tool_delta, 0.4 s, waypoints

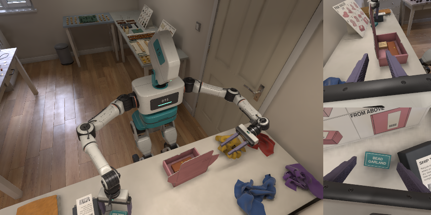R -203 987 266, -1 98 -20, -100 1 8, 120. L 393 860 560, -82 42 -39, -43 0 90, 51. Base. Camera 1054, 1 69 72, 100 -2 0

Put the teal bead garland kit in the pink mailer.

R493504547500500499490 L500500500 B500500500
